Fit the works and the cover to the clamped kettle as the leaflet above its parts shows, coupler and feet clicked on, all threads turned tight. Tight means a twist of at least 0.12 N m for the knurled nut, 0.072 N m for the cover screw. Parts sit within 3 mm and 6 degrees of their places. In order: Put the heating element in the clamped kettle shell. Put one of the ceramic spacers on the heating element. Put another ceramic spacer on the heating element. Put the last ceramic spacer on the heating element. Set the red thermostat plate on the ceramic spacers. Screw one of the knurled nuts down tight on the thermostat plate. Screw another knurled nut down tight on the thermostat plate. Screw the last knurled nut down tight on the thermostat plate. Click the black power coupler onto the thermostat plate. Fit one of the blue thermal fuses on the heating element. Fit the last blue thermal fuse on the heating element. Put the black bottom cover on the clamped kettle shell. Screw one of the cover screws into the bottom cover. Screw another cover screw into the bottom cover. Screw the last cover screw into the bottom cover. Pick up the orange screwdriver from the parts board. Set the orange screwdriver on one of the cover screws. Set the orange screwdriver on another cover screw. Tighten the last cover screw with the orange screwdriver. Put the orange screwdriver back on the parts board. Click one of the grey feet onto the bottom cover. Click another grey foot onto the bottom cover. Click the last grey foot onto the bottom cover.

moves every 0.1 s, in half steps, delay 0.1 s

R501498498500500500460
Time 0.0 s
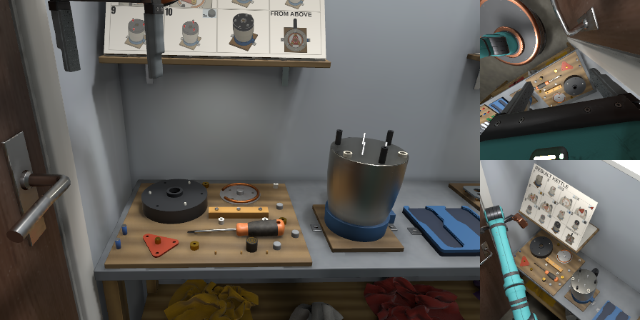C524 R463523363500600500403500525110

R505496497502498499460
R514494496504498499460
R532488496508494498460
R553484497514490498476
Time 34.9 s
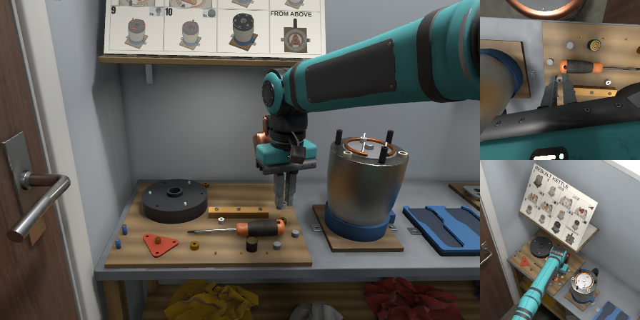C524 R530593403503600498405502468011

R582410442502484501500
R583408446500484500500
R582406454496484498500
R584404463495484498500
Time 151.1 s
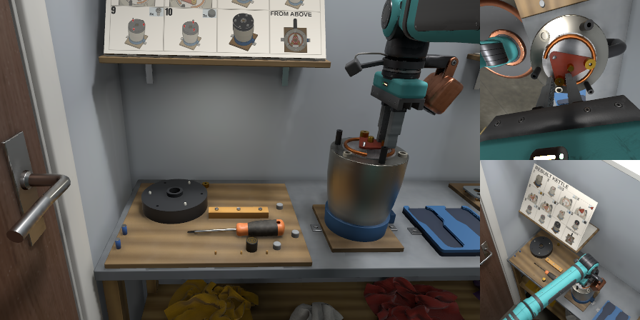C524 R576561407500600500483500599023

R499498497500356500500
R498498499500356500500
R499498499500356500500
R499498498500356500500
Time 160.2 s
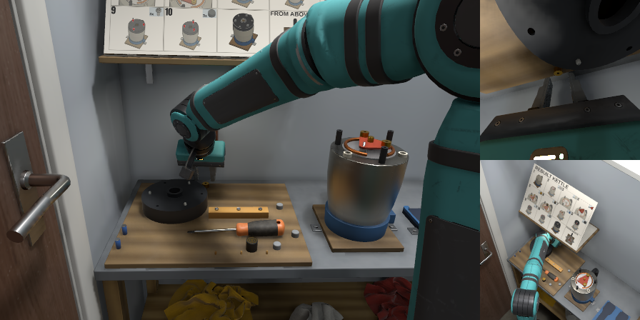C524 R483605452502587550400500505032

hold
hold
R502502498
R502506498
R502514498
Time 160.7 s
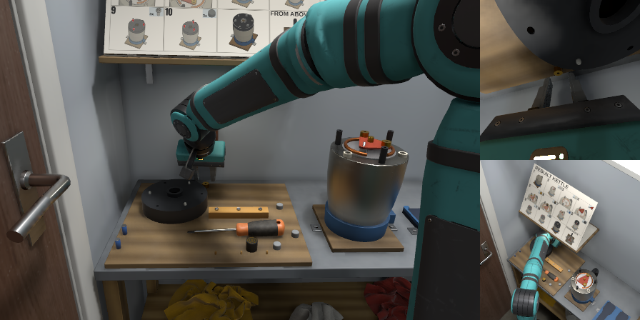C524 R483606453503587550400500505032

R502520498
R502520498
R502516498
hold
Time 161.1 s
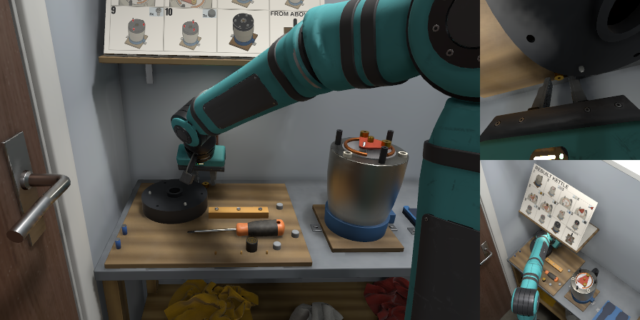C524 R484609453503587550400500505032

hold
hold
R502498498500500500476
hold
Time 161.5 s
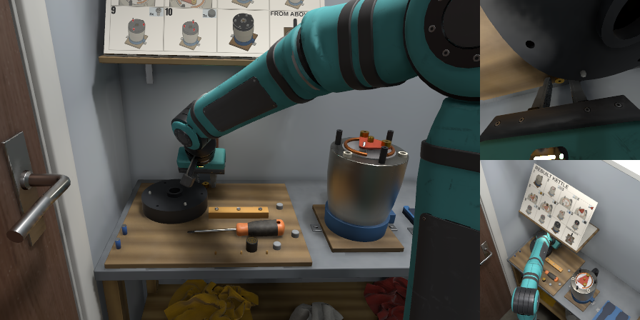C524 R484610453503587550400500505032

hold
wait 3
R500490498
R502478498500498500500
R512462491500492500500
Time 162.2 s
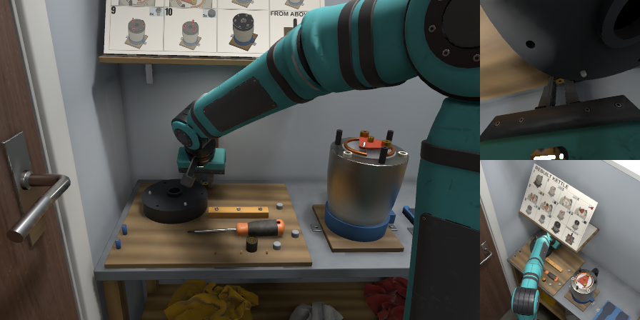C524 R484610453503587550400500505017

R525450483500482500500
R545444466498468500500
R560446452498456500500
R575450437498444498500
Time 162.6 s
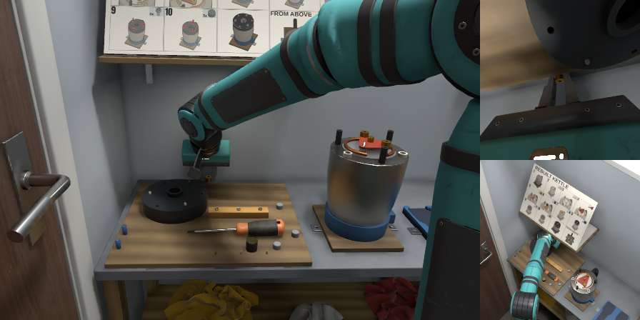C524 R487604451499587549400500496017

R580454426498438496500
R582458420499432494500
R580460417498432493500
R579462415498430493500
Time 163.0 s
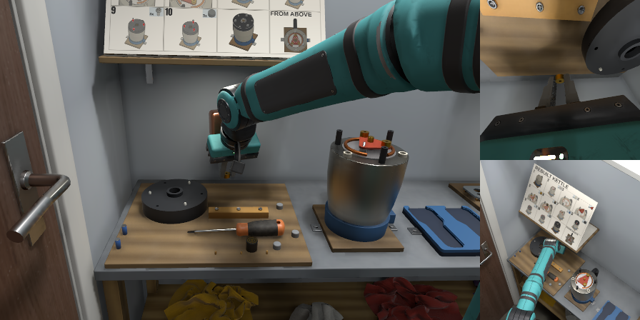C524 R499596439484588545407502463017

R578460414498430495500
R579456415500430496500
R579454415501430496500
R580450419503430494500
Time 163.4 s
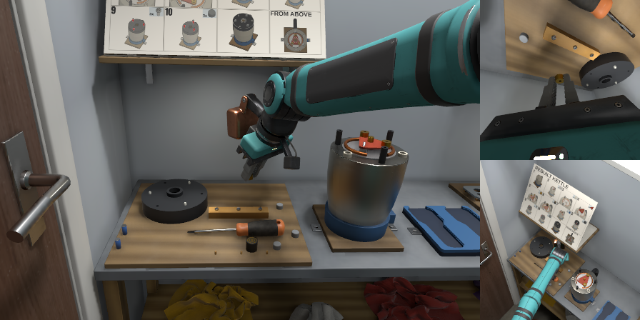C524 R513590426470588536429504430016

R581444425502430496500
R583434441499430496500
R586424456498430496500
R589420469494430496500
